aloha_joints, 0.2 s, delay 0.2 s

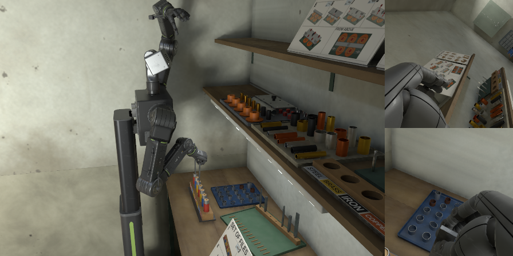R joints -19 9 -46 138 -19 -75 50, 289 28 1059, 2 42 -91, 100 -3 1, 0, tips 13 32 104, 20 45 105, 6 44 105, -9 35 47, -18 35 43. L joints 156 21 -63 81 124 -65 24, 182 -83 1789, 30 -53 -80, -18 79 -59, 81, tips 13 10 103, 18 -89 104, 3 -90 105, -11 -90 102, -24 -88 86. Torso joints 938. Base. Camera -71 -1580 1816, 19 93 -32, 98 -20 -2
[2.731, 0.369, -1.095, 1.405, 2.171, -1.128, 0.426, 1.00, 0.013, 0.010, 0.103, 0.018, -0.089, 0.104, 0.003, -0.090, 0.105, -0.011, -0.090, 0.102, -0.024, -0.088, 0.086, -0.336, 0.161, -0.794, 2.411, -0.325, -1.308, 0.881, 0.00, 0.013, 0.032, 0.104, 0.020, 0.045, 0.105, 0.006, 0.044, 0.105, -0.009, 0.035, 0.047, -0.018, 0.035, 0.043, 0.938, 0.000, 0.000, 0.000]

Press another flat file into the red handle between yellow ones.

[2.731, 0.368, -1.095, 1.405, 2.171, -1.128, 0.426, 1.00, 0.013, 0.010, 0.103, 0.018, -0.089, 0.104, 0.003, -0.090, 0.105, -0.011, -0.090, 0.102, -0.024, -0.088, 0.086, -0.328, 0.169, -0.776, 2.400, -0.301, -1.296, 0.880, 0.00, 0.015, 0.049, 0.097, 0.018, 0.038, 0.102, 0.005, 0.035, 0.101, -0.009, 0.035, 0.047, -0.018, 0.035, 0.043, 0.938, 0.000, 0.000, 0.000]
